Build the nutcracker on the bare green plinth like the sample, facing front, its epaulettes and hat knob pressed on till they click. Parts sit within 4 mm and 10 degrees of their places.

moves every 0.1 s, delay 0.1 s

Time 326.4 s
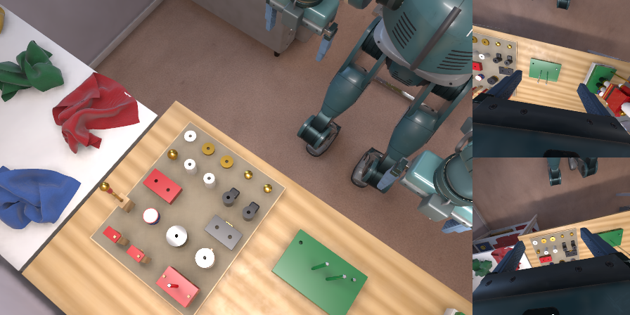C570 R531660370500600501579500439110e514621442 L575656285500600500580500439110e645616309

hold
R500498500 L500498500
R500494500e500494500 L500494500e500494500
R500487500e500486500 L500487500e500486500
R500481500e500481500 L500481500e500480500
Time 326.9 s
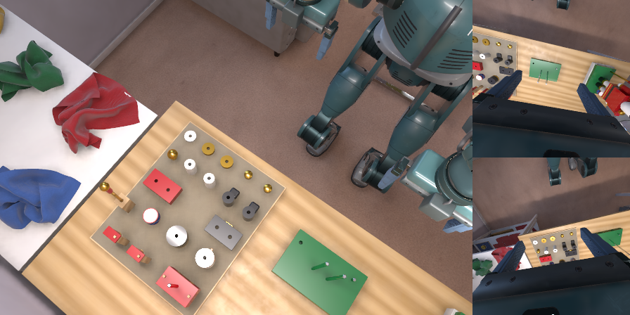C570 R531658370500600501579500439110e514620442 L575654285500600500580500439110e645615309

R500477500e500479500 L500476500e499479501
R500475500e501478499 L500475500e499479501
R500476500e501478500 L500476500e499479501
R500478500e500479500 L500478500e500479500
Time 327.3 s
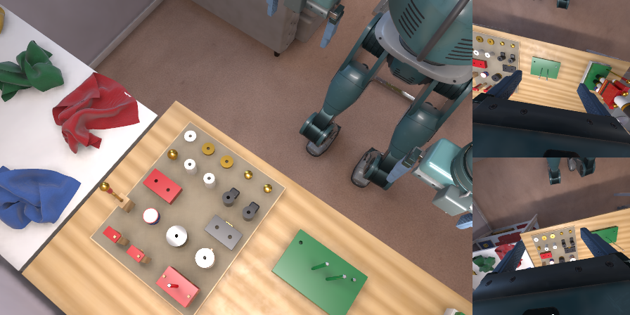C570 R531648370500600501579500439110e515611442 L575644285500600500580500439110e644606309

R500479500e500479500 L500479500e500479500
R500480500e500480500 L500480500e500480500
R500481500e500481500 L500481500e500480500
R500481500e500480500 L500481500e500480500
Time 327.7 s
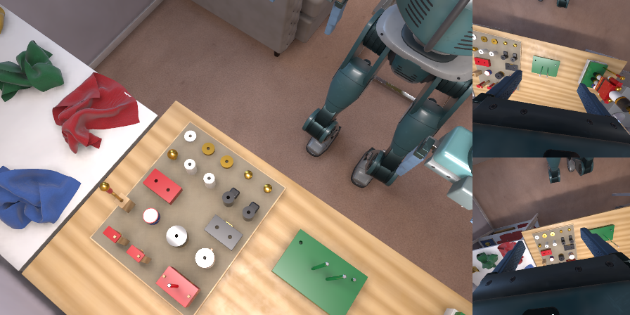C570 R531639370500600501579500439110e515602442 L575635285500600500580500439110e644597309

R500480500e500480500 L500481500e500480499
R500480500e500480500 L500481500e500480499
R500480500e500480500 L500480500e500480500
R500481500e500480500 L500480500e500480500
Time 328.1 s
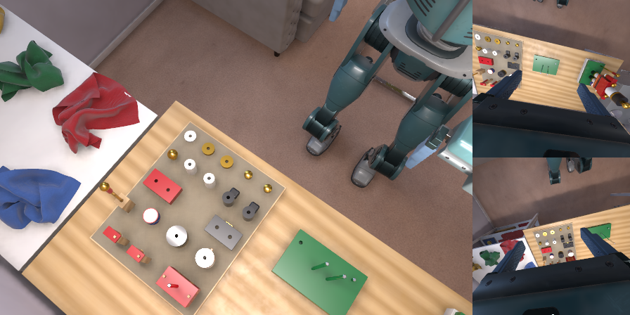C570 R531630370500600501579500439110e515593442 L575626285500600500580500439110e644588309

R500481500e500480500 L500481500e500480500
R500481500e499481500 L500481500e501480500
R500484500e499481501 L500484500e501480499
R500490500e499485501 L500490500e502484498
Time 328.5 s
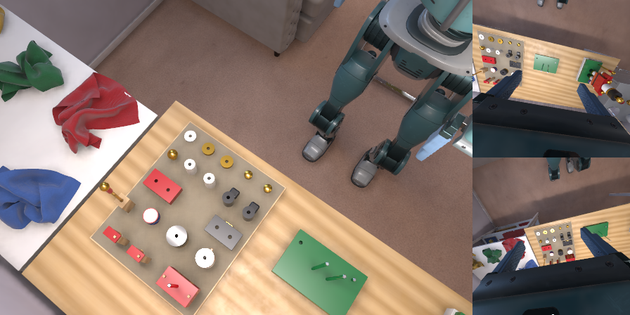C570 R531622370500600501579500439110e515585442 L575618285500600500580500439110e644580309

L500496500
hold
hold
hold
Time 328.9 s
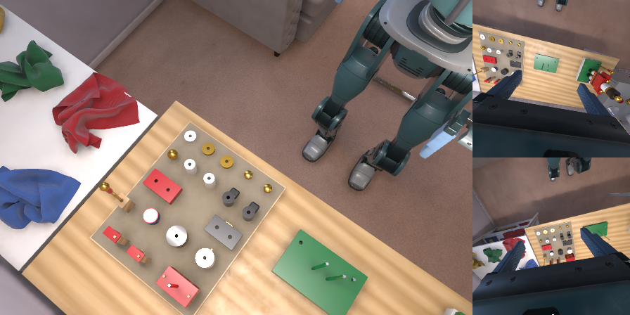C570 R531620370500600501579500439110e514581442 L575616285500600500580499439110e645576309

hold
B500498503
B501494511
B503488522
B504482533
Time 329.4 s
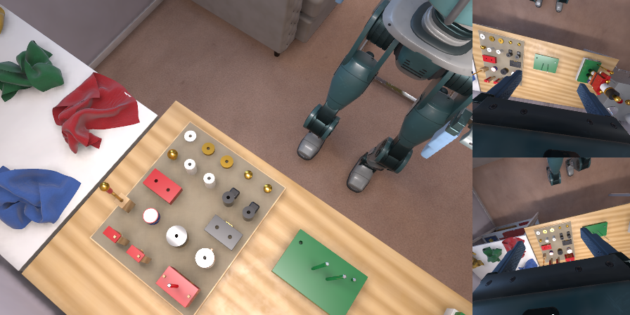C570 R531620369500600501580500440110e513581441 L576616285500600500580500440110e645576310

B505477543
B507472551
B508469557
B509466562
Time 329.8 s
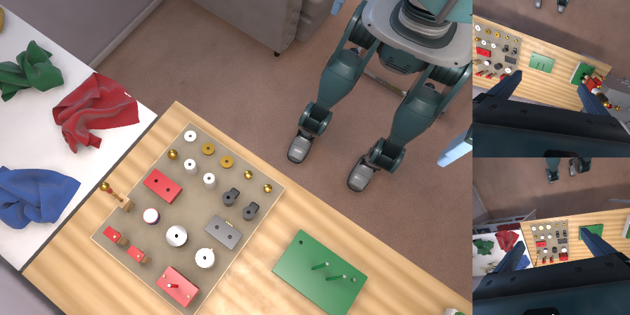C570 R527620361500600501587500450110e501581431 L582616284500600500587500451110e648576316

B509465564
B509465565
B508466563
B508468559
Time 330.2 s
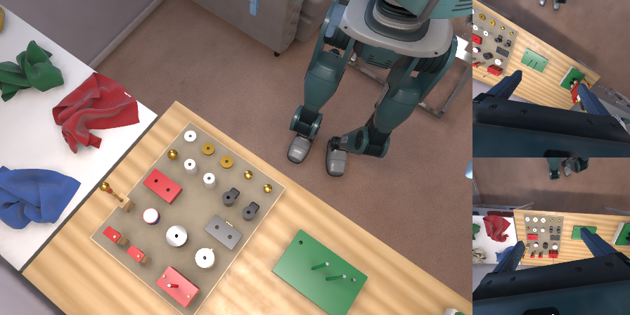C570 R523620349500600501595500467110e484581411 L592616283500600500595500468110e650576327

B507471554
B506475547
B505480538
B504485528
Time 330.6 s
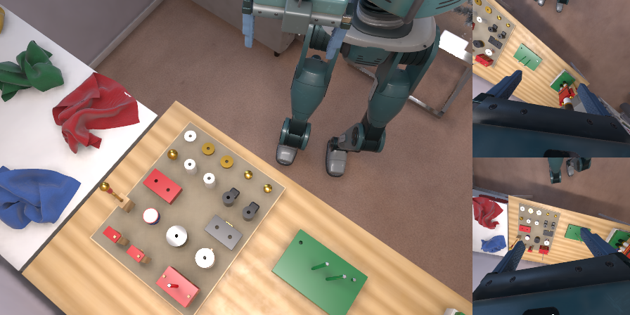C570 R522620337500600501599500483110e473581393 L601616283500600500599500484110e651576337

B502491517
hold
hold
hold
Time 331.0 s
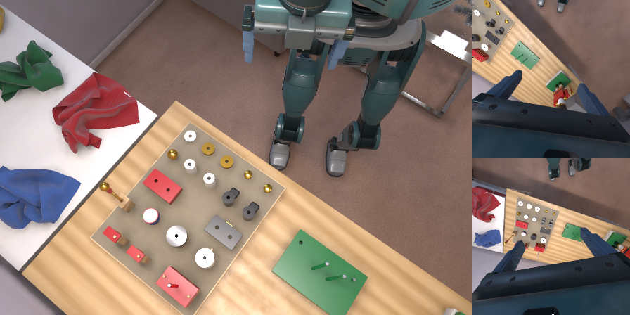C570 R522620333500600501599500489110e470581386 L604616284500600500599500490110e650576340

hold
hold
hold
R502501500500500499500
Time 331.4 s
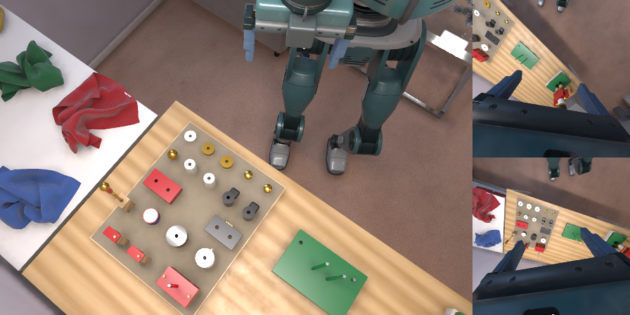C570 R522620333500600501599500489110e470581386 L604616284500600500599500490110e651576340

R505503499500500498500
R508505497500501495500
R512507496500502493500
R517509495500502490500
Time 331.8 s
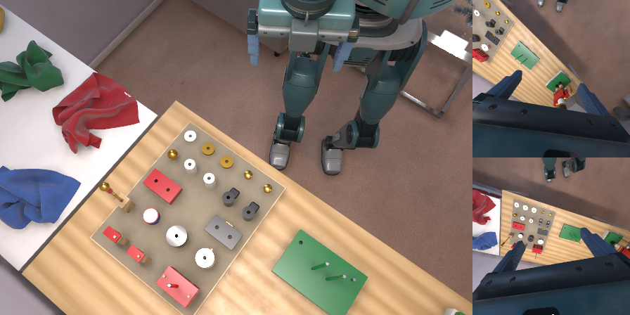C570 R524622332505600501599495488110e470582385 L604616284500600500599500490110e650576340

R522511494500503488500
R526511493501504485500e497506495
R529511493502505483500e497507495
R532510492502507481500e496510494
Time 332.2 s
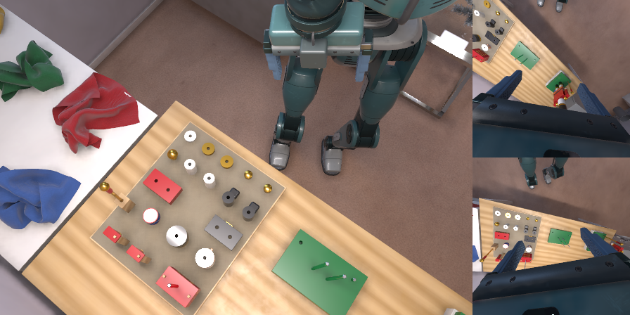C570 R534626330524597501596476483110e468585383 L604616284501600500599499490110e650575340

R535509491502508479500e495512493
R536507490503510477500e494514492
R536504489505512475500e493516492
R536501487506515474500e494517492
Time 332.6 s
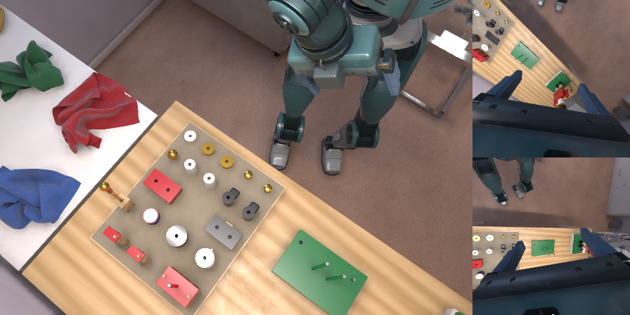C570 R550630326554584500580449469110e467589380 L604616284500600500599500490110e650575340

R534498484508517473500e494517493
R530496481509519472500
R525494477511521472500
R518494474513523472500
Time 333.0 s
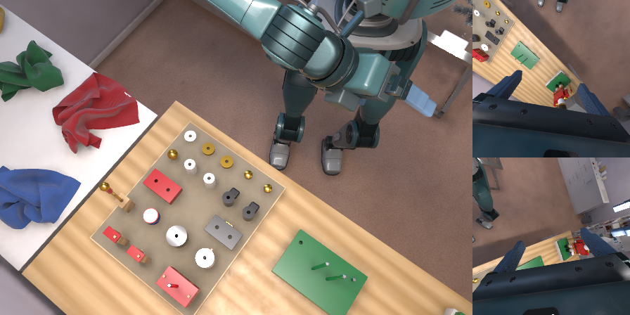C570 R563629318581558491544429444110e464597376 L604616284500600500599500490110e651576340

R511495469514525472500
R503498466515527473500
R494502463516529474500
R485509461517530475500
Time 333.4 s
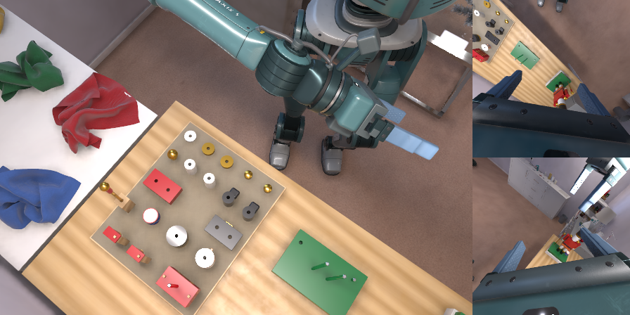C570 R567627304590527466489438423110e461606374 L604616284500600500599500490110e650576340

R476516460518531477500
R469524462519532479500
R463532466519533481500e495522501
R457540472519533484500e495525502
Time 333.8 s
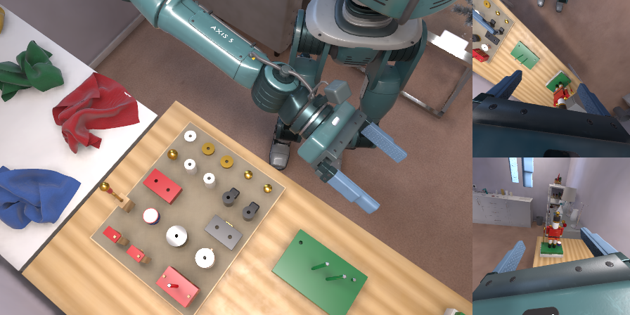C570 R556636288572513432437472428110e459615373 L604616284500600500599500490110e650576340

R453547478519533486500
R450551486519533488500
R449555495519532491500e497519504
R450556503518530493500e497519506
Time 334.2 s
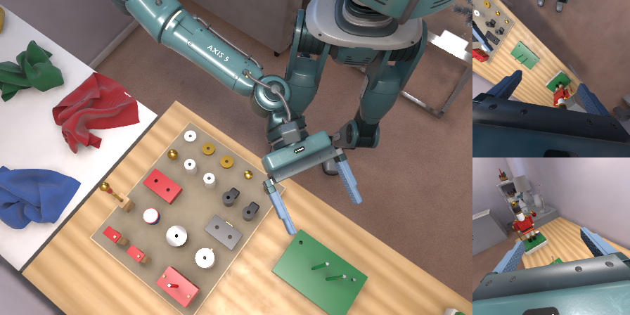C570 R536657280536525410407505464110e457625374 L604616284500600500599500490110e651575340

R451555511517529495500e498520506
R454552518517527497500e498515506
R458549524516525499500e499513505
R462544527515523501500e499513505
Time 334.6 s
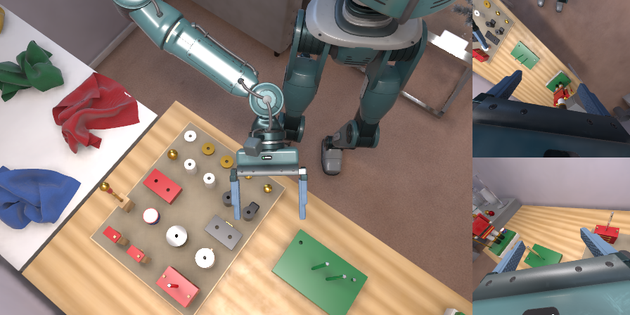C570 R515680286501548412401515507110e456633377 L604616284500600500599500490110e651575340

R466538529514521501500e499511505
R470533529513519502500e498509505
R475528528511516503500e499509504
R479522525509513502500e499507505
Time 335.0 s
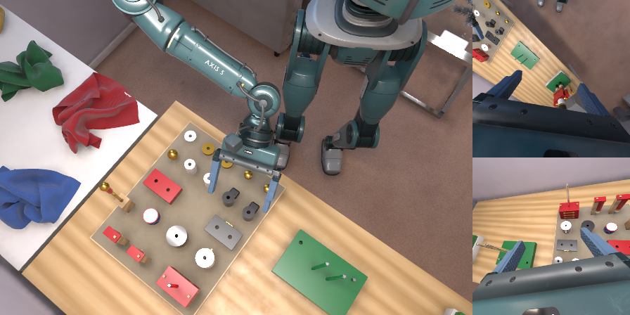C570 R501696298475564427408508539110e455638380 L604616284500600500599500490110e651576340

R483517522508510502500e500506504
R488512517506508502500e500506503
R492508512504506502500e499502501
R495505507e500501501
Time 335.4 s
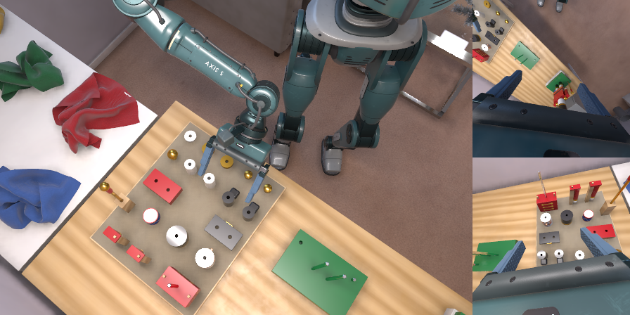C570 R495703307464570439415501552110e455641382 L604616284500600500599500490110e651575340

R498502502501501500500
hold
hold
hold
hold
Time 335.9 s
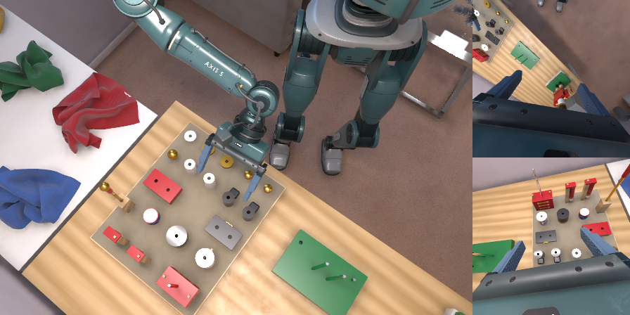C570 R494704308462571440415500553110e455641382 L604616284500600500599500490110e651575340

R505511498 L510500499
R512524496500500500487 L519500498
R521535492 L524500497
R528539489500500499461 L524500497
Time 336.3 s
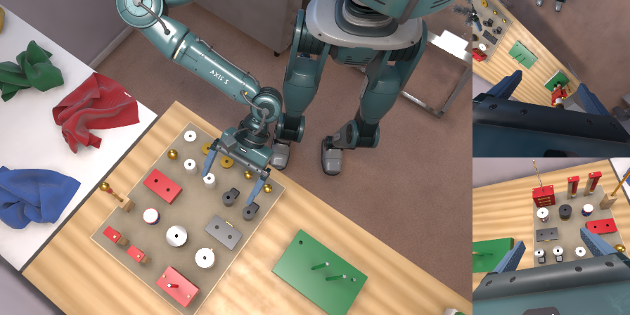C570 R497711307462571440416500554105e457644379 L609616283500600500599499490110e654576341

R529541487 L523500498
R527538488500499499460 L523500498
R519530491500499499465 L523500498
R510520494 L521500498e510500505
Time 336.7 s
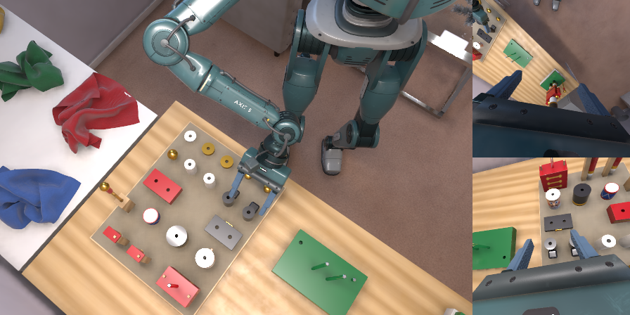C570 R509728302464572440415501553069e467655367 L619616282500600500599500490110e661577342

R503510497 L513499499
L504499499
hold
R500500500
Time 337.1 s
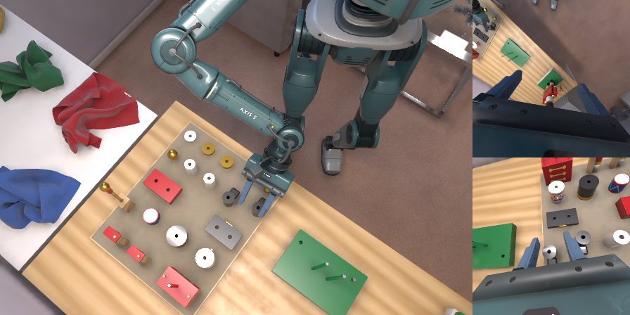C570 R511731301464572440415502553048e470659365 L624616282500600500599500490110e663577343

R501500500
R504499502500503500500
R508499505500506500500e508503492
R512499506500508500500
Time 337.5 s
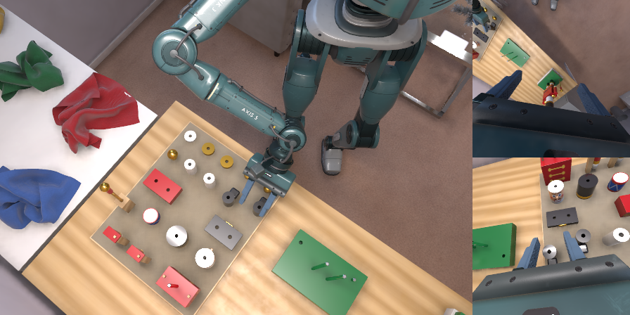C570 R512731301462572442417502556048e471659365 L624616282500600500599500490110e663577343

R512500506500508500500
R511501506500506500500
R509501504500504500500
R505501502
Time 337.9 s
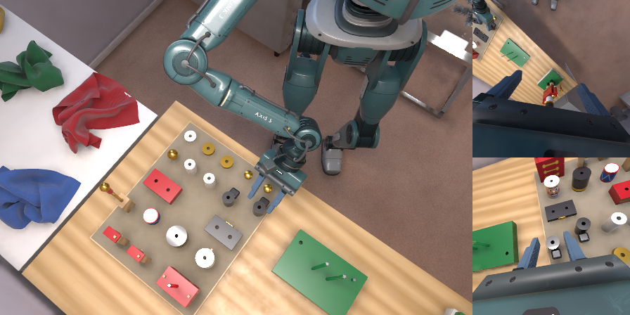C570 R517731304457572446423502564048e475662361 L624616282500600500599500490110e663577343

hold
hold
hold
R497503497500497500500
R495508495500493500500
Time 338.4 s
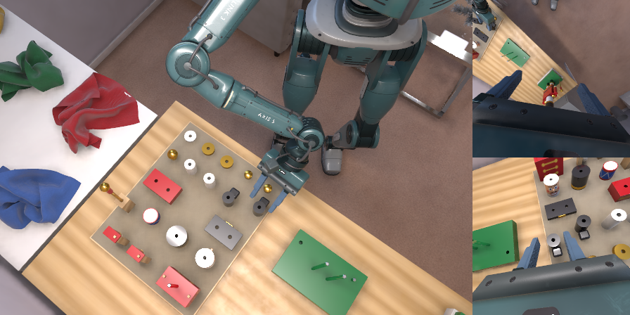C570 R517732304456572446423502564048e477663360 L624616282500600500599500490110e663577343

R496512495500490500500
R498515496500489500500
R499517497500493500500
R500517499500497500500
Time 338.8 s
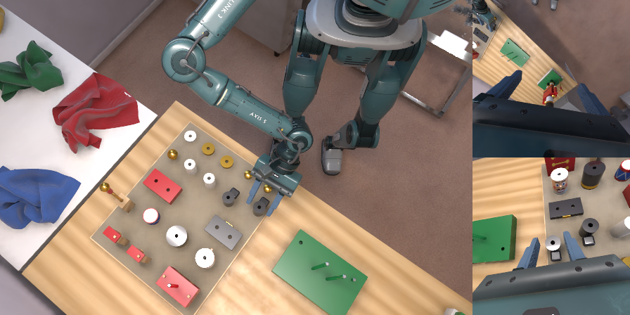C570 R516737302464572440415502553048e474662362 L623616282500600500599500490110e663577343

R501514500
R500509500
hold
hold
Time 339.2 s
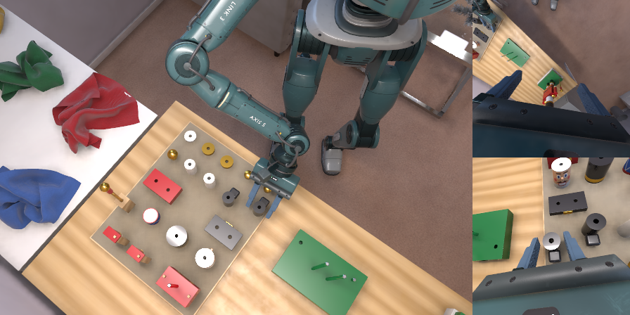C570 R516743302465572440415502552048e476665363 L624616282500600500599500490110e663577343

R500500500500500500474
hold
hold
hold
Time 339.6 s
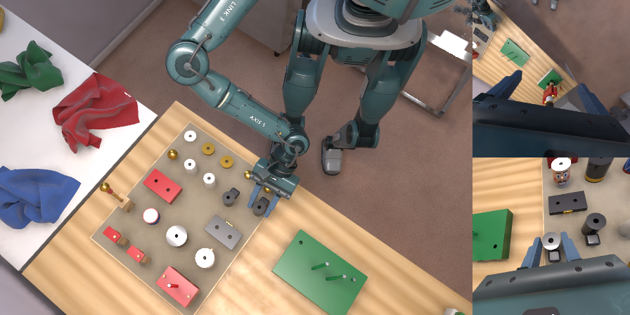C570 R516743302465572440415502552034e476665363 L624616282500600500599500490110e663577343

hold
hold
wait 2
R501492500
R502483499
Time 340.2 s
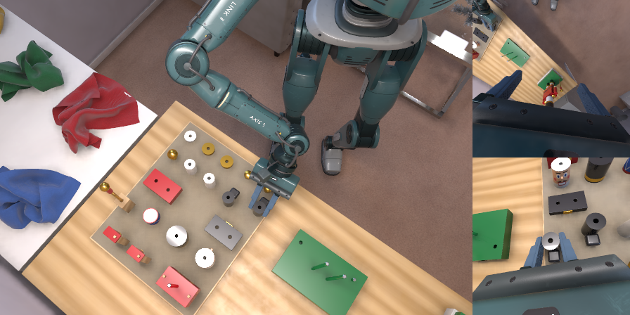C570 R516743302465572440415502552031e476665363 L624616282500600500599500490110e663577343

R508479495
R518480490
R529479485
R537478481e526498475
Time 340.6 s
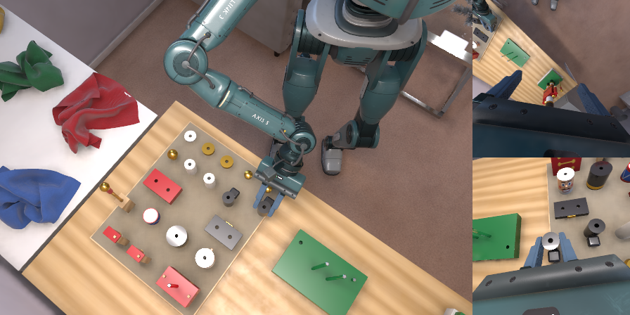C570 R520735300465572440415502552031e476663360 L623616282500600500599500490110e663577343

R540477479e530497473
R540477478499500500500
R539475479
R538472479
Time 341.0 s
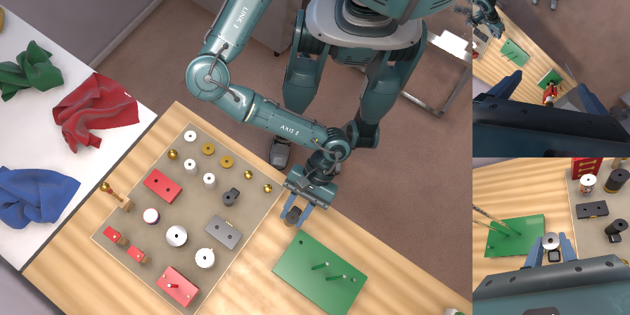C570 R536725291465572440415501552031e488662350 L624616282500600500599500490110e663577343

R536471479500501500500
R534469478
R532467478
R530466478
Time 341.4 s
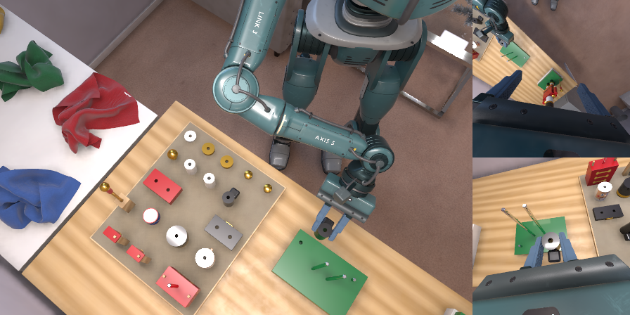C570 R552713282464572440415502553031e502658341 L624616282500600500599500490110e663577343

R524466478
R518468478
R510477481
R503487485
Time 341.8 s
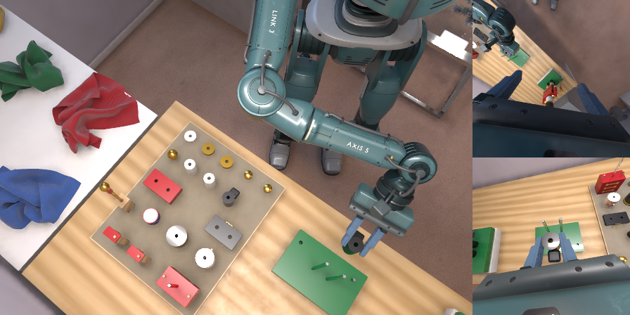C570 R562698272464572440415502553031e513652336 L624616282500600500599500490110e663577343

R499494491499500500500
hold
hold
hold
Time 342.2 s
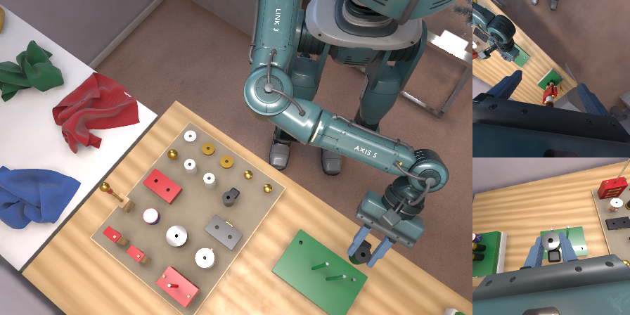C570 R563695268464572440415502553031e515650335 L623616282500600500599500490110e663577343

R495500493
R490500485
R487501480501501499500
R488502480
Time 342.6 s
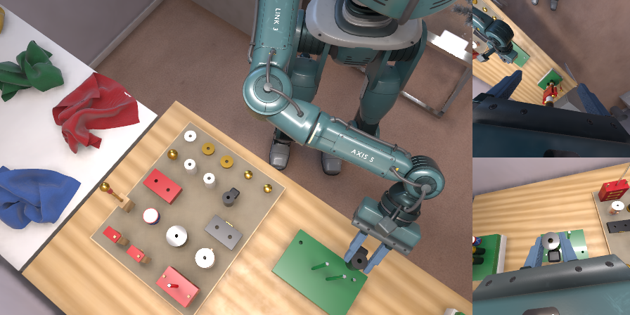C570 R560695264464572440415502553031e514649335 L624616282500600500599500490110e663577343

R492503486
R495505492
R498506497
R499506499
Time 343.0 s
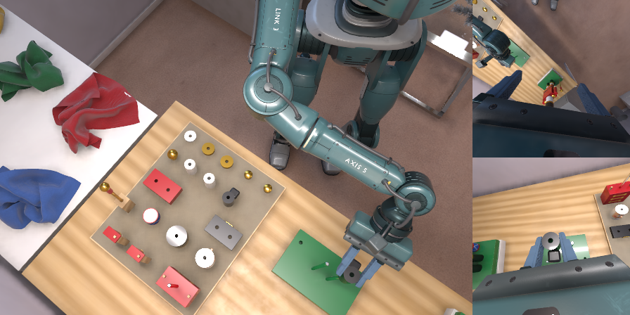C570 R557697259464572441415502553031e515649334 L624616282500600500599500490110e663577343

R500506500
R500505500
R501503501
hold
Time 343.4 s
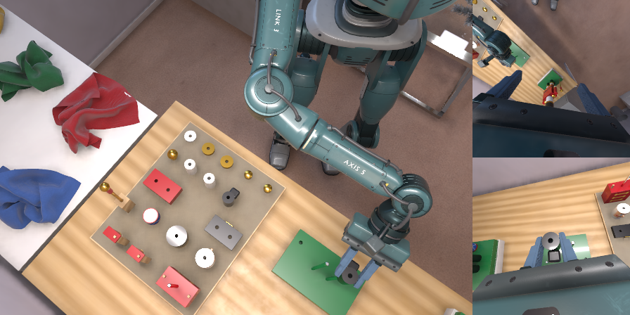C570 R557699259465572441415502553031e515650335 L624616282500600500599500490110e663577343

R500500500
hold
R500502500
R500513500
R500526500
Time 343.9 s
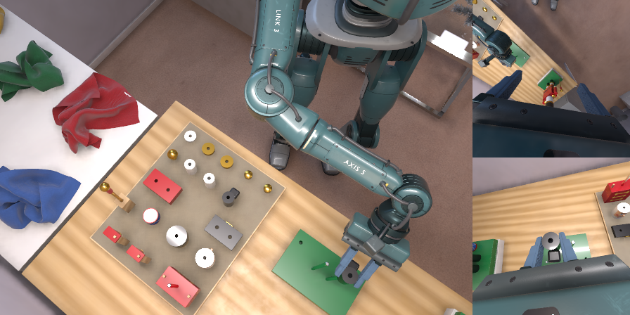C570 R557700259465572441415502553031e515651335 L624616282500600500599500490110e663577343

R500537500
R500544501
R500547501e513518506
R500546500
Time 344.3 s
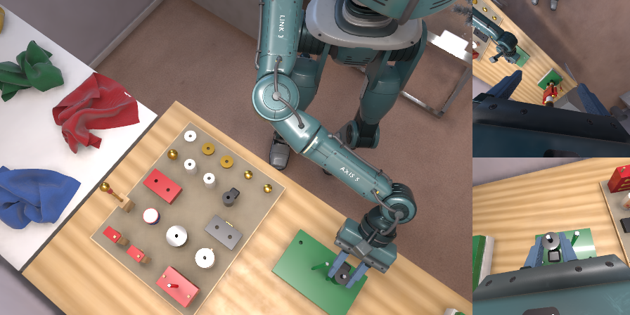C570 R557717259464572441416502554031e518657337 L624616282500600500599500490110e663577343

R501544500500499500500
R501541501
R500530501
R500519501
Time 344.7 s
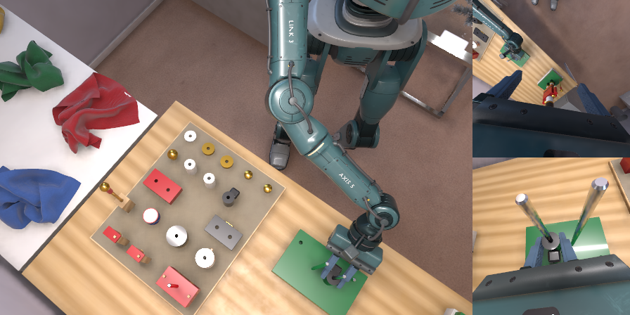C570 R557735259464572441415502553031e526665340 L624616282500600500599500490110e663577343

R500510501 L500500501
R501504500500500500510
R501501500500500500507
hold
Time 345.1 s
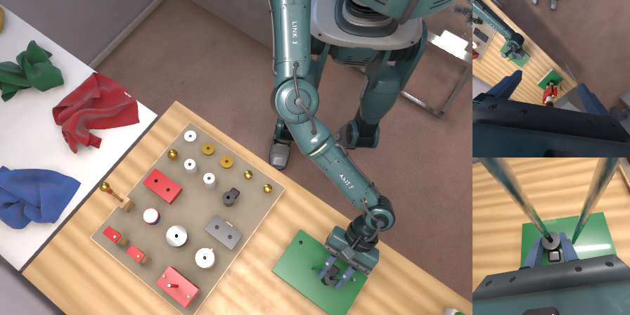C570 R558739259465572440415502553038e529668341 L624616282500600500599500490110e663577343

hold
R500499500
hold
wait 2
R504493506
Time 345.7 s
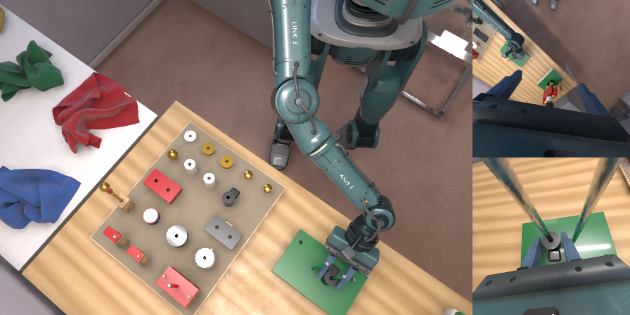C570 R558739259465572440415502553038e529668341 L624616282500600500599500490110e663577343

R507485513
R508480517500499500500
R506480519500497500500 L500500500
R498484520500496500500
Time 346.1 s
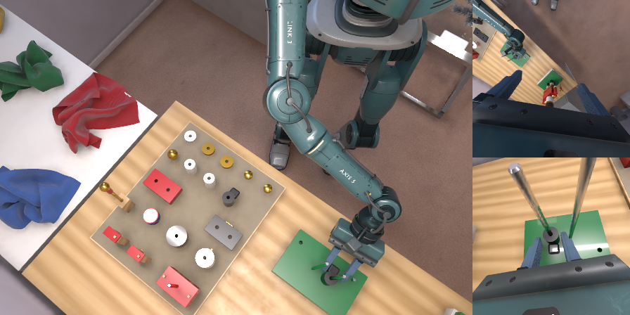C570 R560734264465572440415502552038e524666341 L624616282500600500599500490110e663577343

R487488521500495500503
R475493522500493500500e455492505
R467497523500490500505
R460501524500488500500
